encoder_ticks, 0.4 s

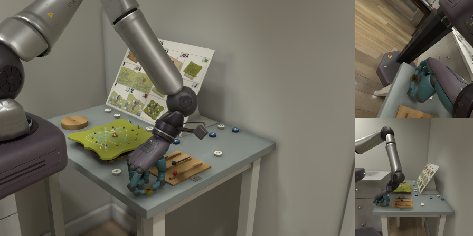R joints -8 62 -36 105 -150 -64 -32, 327 -133 1, 0 0 -100, -97 25 0, 8, tips 18 30 106, 18 63 108, 6 43 70, -10 40 62, -21 39 56. Torso joints 713. Base. Camera -263 -646 507, 75 55 -37, 59 -81 2
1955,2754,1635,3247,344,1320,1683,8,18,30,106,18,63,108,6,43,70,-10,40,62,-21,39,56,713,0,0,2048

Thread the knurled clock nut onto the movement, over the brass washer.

1842,2723,1539,3279,326,1289,1591,6,17,32,105,19,59,107,6,44,66,-10,40,60,-21,41,54,713,0,0,2048
